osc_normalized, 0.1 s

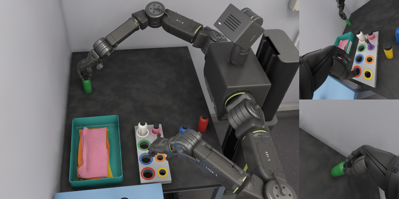R 665 -253 97, 0 1 -100, 99 -15 0, 16, tips 12 24 105, 18 52 105, 3 54 105, -11 47 102, -23 49 91. L 367 250 152, 0 0 -100, -70 72 0, 32, tips 12 -17 104, 18 -61 105, 3 -62 105, -11 -62 102, -23 -64 92. Base. Camera 509 853 1107, -10 -68 -73, -99 12 3

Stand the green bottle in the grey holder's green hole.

[0.001, 0.003, 0.023, 0.000, 0.000, 0.000, 0.98, 0.000, 0.000, 0.000, 0.000, 0.000, 0.000, 0.000, 0.000, 0.000, 0.000, 0.000, 0.000, 0.000, 0.000, 0.000, 0.000, 0.000, 0.000, 0.000, 0.000, 0.000, 0.19, 0.000, 0.000, 0.000, 0.000, 0.000, 0.000, 0.000, 0.000, 0.000, 0.000, 0.000, 0.000, 0.000, 0.000, 0.000, 0.000, 0.000, 0.000]
